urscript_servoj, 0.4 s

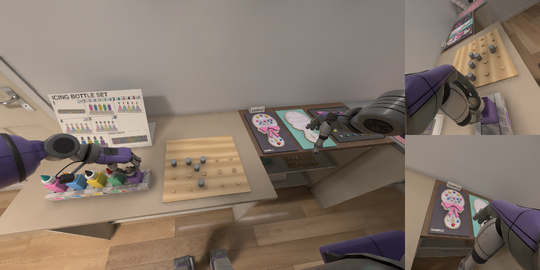R joints 110 104 -111 127 50 -64 62, 332 -450 1062, 0 0 -100, 88 -48 0, 96, tips 15 -12 123, 21 106 124, 4 106 125, -13 107 122. L joints 94 67 -118 104 115 -32 -58, 375 232 939, 0 1 -100, -30 95 1, 26, tips 15 -25 125, 24 -67 125, 6 -65 126, -10 -43 56. Torso joints 536. Base. Camera 85 -12 1429, 65 -10 -75, -15 -99 0
servoj([1.9244, 1.8205, -1.9361, 2.2172, 0.8764, -1.1145, 1.0736]) # right
rq_move(0) # right
set_thumb([0.015, -0.012, 0.123]) # right
set_index([0.021, 0.106, 0.124]) # right
set_middle([0.004, 0.106, 0.125]) # right
set_ring([-0.013, 0.107, 0.122]) # right
servoj([1.6423, 1.1725, -2.0658, 1.8151, 2.0152, -0.5648, -1.0187]) # left
rq_move(186) # left
set_thumb([0.015, -0.025, 0.125]) # left
set_index([0.024, -0.067, 0.125]) # left
set_middle([0.006, -0.065, 0.126]) # left
set_ring([-0.010, -0.043, 0.056]) # left
set_torso([0.536])
set_base([0.000, 0.000, 0.0000])

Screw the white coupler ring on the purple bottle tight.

servoj([1.5442, 0.9472, -1.9020, 1.4861, 2.2182, -1.1564, -1.8144]) # left
rq_move(225) # left
set_thumb([0.015, -0.040, 0.121]) # left
set_index([0.023, -0.060, 0.123]) # left
set_middle([0.006, -0.058, 0.122]) # left
set_ring([-0.010, -0.042, 0.056]) # left
